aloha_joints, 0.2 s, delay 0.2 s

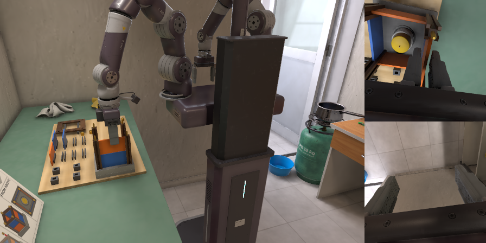R joints -24 6 23 115 0 37 24, 343 -62 213, 0 0 -100, 0 100 0, 94. L joints 114 8 32 118 0 23 -24, -57 452 149, 0 0 -100, -100 0 0, 17. Torso joints 769. Base. Camera -858 496 563, 86 -31 -41, -34 -94 1
[1.990, 0.142, 0.552, 2.051, -0.004, 0.397, -0.413, 0.18, -0.417, 0.099, 0.394, 2.010, 0.000, 0.640, 0.418, 1.00, 0.769, 0.000, 0.000, 0.000]

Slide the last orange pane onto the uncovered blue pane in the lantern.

[1.975, 0.070, 0.481, 2.061, -0.005, 0.532, -0.508, 0.18, -0.417, 0.099, 0.394, 2.010, 0.000, 0.640, 0.418, 1.00, 0.769, 0.000, 0.000, 0.000]
